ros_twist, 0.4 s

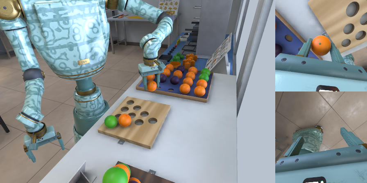R 360 -282 767, 0 0 -100, 0 -100 0, 110. L 390 250 944, 0 0 -100, -22 -98 0, 53. Base. Camera 1024 -159 1385, -75 39 -53, 49 87 -6

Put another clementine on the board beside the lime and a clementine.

right_twist: {linear: {x: 0.000, y: 0.000, z: 0.000}, angular: {x: 0.00, y: 0.00, z: 0.00}}
right_gripper: {position: 0.110}
left_twist: {linear: {x: 0.030, y: -0.230, z: -0.011}, angular: {x: 0.01, y: 0.00, z: -0.14}}
left_gripper: {position: 0.051}
cmd_vel: {linear: {x: 0.000, y: 0.000}, angular: {z: 0.000}}
